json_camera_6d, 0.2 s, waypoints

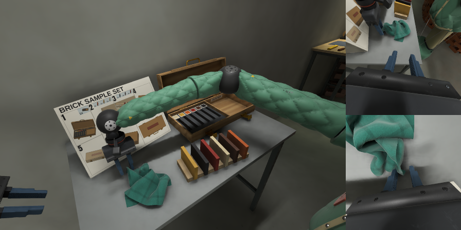R -183 214 678, 18 91 37, -84 34 -43, 32. L -336 218 430, 78 27 56, 38 51 -77, 34. Camera 577, -5 -83 -56
{"right": {"position": [-0.183, 0.214, 0.678], "rotation": [0.513, 0.229, -0.827, -0.838, 0.340, -0.426], "gripper": 0.032}, "left": {"position": [-0.336, 0.218, 0.430], "rotation": [0.491, -0.820, -0.295, 0.383, 0.507, -0.772], "gripper": 0.034}}

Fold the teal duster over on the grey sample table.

{"right": {"position": [-0.183, 0.214, 0.678], "rotation": [0.513, 0.229, -0.827, -0.839, 0.339, -0.426], "gripper": 0.000}, "left": {"position": [-0.335, 0.218, 0.430], "rotation": [0.494, -0.820, -0.288, 0.384, 0.503, -0.774], "gripper": 0.034}}
